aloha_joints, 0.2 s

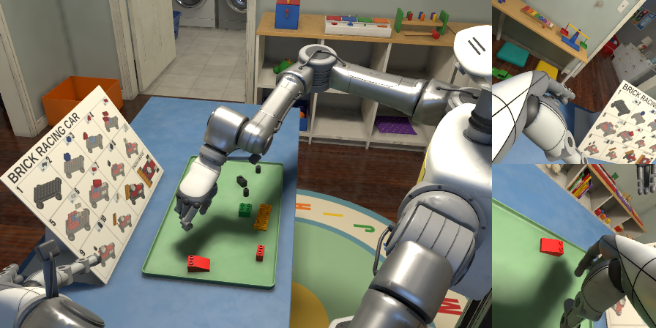R joints 95 21 -83 99 81 -44 5, 552 230 817, 18 1 -98, -7 100 -1, 24, tips 15 23 123, 17 79 124, 7 47 80, -11 43 71. L joints 10 62 44 85 -94 84 -126, 537 579 995, 47 -79 -40, -77 -59 26, 104, tips 9 10 133, 25 -112 135, 6 -113 135, -11 -113 131. Torso joints 513. Camera 88 778 1459, 43 -71 -56, -85 -53 2
[0.168, 1.082, 0.775, 1.488, -1.636, 1.468, -2.195, 1.00, 0.009, 0.010, 0.133, 0.025, -0.112, 0.135, 0.006, -0.113, 0.135, -0.011, -0.113, 0.131, 1.664, 0.370, -1.441, 1.729, 1.408, -0.762, 0.092, 0.23, 0.015, 0.023, 0.123, 0.017, 0.079, 0.124, 0.007, 0.047, 0.080, -0.011, 0.043, 0.071, 0.513]

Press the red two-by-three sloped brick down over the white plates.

[0.168, 1.081, 0.775, 1.489, -1.636, 1.468, -2.195, 1.00, 0.009, 0.010, 0.133, 0.025, -0.112, 0.135, 0.006, -0.113, 0.135, -0.011, -0.113, 0.131, 1.663, 0.274, -1.389, 1.643, 1.573, -0.759, -0.281, 0.23, 0.016, 0.023, 0.123, 0.017, 0.079, 0.124, 0.007, 0.047, 0.080, -0.011, 0.043, 0.071, 0.513]
